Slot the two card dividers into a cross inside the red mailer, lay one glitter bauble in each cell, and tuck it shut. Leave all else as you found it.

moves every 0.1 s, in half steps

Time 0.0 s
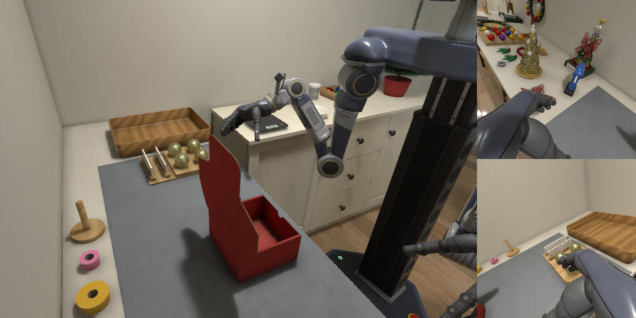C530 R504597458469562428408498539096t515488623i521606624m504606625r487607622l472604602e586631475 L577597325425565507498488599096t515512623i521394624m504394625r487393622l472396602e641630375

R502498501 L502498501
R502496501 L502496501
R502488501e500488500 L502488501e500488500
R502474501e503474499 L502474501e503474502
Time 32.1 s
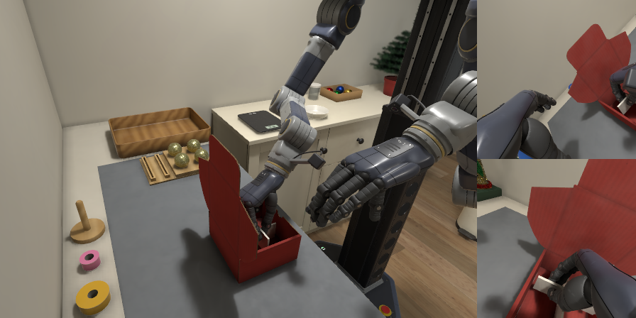C530 R514616370506595470410493458000t515539624i524553626m506554626r490543556l478541551e542578475 L543572338477597488595525521096t515512623i521394624m504394625r487393622l472396602e628584373

R501522503
R501522503
R501520503
R501520503
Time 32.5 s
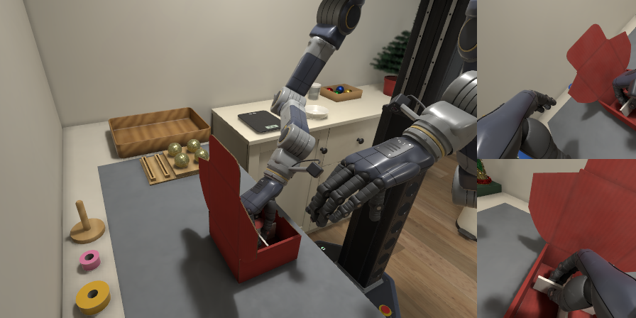C530 R514621370506595470410493458000t515539624i524553626m506554626r490543556l478541551e543579476 L543572338477597488595525521096t515512623i521394624m504394625r487393622l472396602e628584373

R501522503
R501520503
R501512503
hold
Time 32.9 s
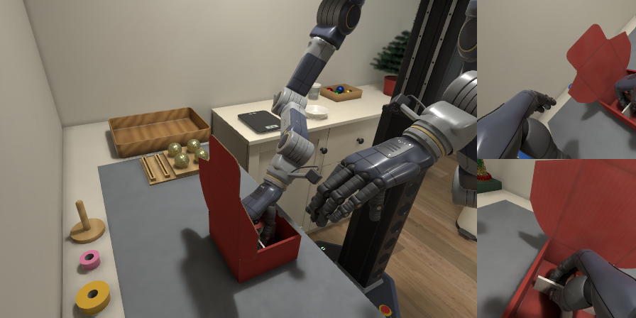C530 R514625370506595470410493457000t516539624i524553626m506554626r490543556l478541551e543579476 L543572338477597488595525521096t515512623i521394624m504394625r487393622l472396602e628584373

hold
Rt501507498i499496499m500497499
Rt500502500i500499500m500499500
Rt500499500i500501500m500501500
Rt500498500i500502500m500502500
Rt500497500i500503500m500503500
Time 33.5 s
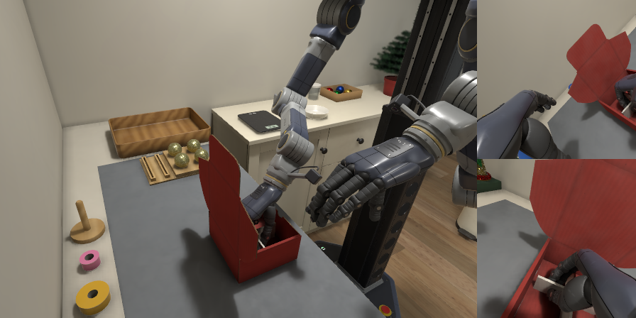C530 R514625370507595470410493458004t516537624i524555626m507556626r490543556l478541551e543579476 L543572338477597488595525521096t515512623i521394624m504394625r487393622l472396602e628584373

Rt500496500i500504500m500504500
Rt500493500i500509500m500509500r500499502l500500503
Rr500498506l500499503
Rm500505500r500499504l501498506
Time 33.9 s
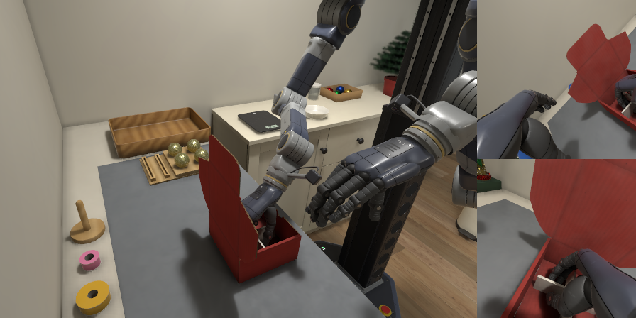C530 R514625370507595470410493458019t515530624i524564626m507564626r490541560l478541553e543579476 L543572338477597488595525521096t515512623i521394624m504394625r487393622l472396602e628584373

Rr500499503l500499503
Rr500498503l500500502
Ri499500499r500498504l500500502
R501492503
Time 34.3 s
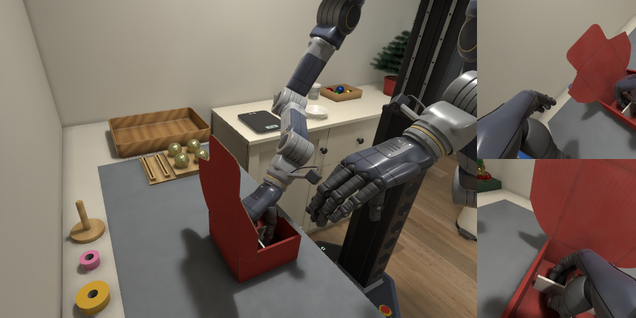C530 R514625370507595470410493458020t515530624i524564625m507565626r490539564l478540557e543579476 L543572338477597488595525521096t515512623i521394624m504394625r487393622l472396602e628584373

R501464503r500500502
R501432503r500501501l501500502e481490497
R499410506r500501501
R496408518
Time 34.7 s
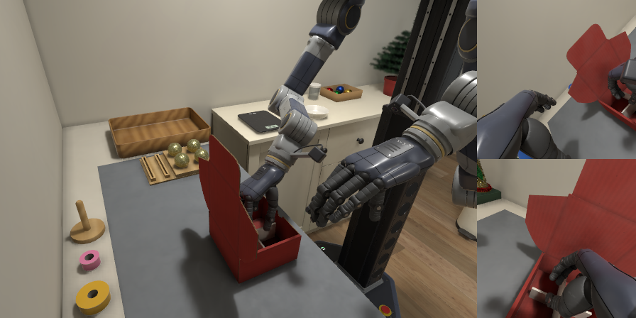C530 R514609371506595470410493458020t515530624i523564625m507565626r490540566l479540559e541578476 L543572338477597488595525521096t515512623i521394624m504394625r487393622l472396602e628584373

R486438551496494500500
R476472584490490502500
R473490600487488503500
R472496602487488503500l500499500
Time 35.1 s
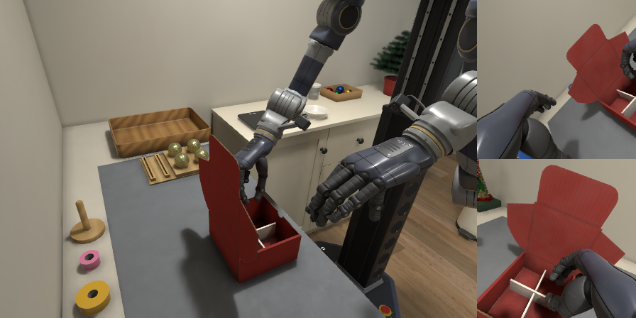C530 R508603388507593464413488452020t515530624i523564625m507565626r490540566l479540559e548583489 L543572338477597488595525521096t515512623i521394624m504394625r487393622l472396602e628584373

R470500601487488503500e579528566
R469502599489488504500e584520546
R465502599490490502500
R461504597492492503500
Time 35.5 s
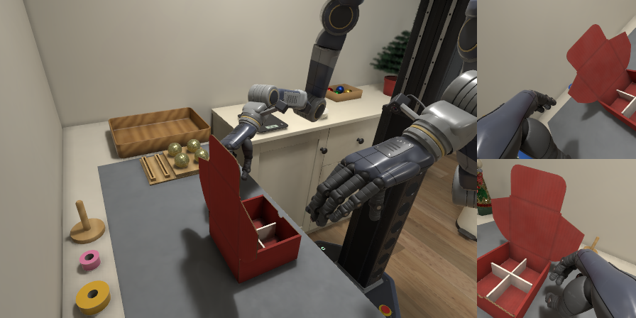C530 R501603410509589456417482447020t515530624i523564625m507565626r490540566l478539559e567588500 L543572338477597488595525521096t515512623i521394624m504394625r487393622l472396602e628584373

R457506597494492504500
R455508596495492502500
R456510594495492502500
R456510594493492501500
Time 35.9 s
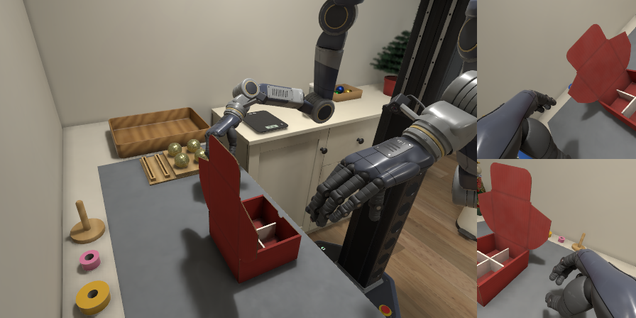C530 R491605430510587452421478443020t515530624i523564625m507565626r490540566l478539559e574589499 L543572338477597488595525521096t515512623i521394624m504394625r487393622l472396602e628584373

R456508594493492501500
R456508594495492502500
R456508594495492502500
R456508594492494503500
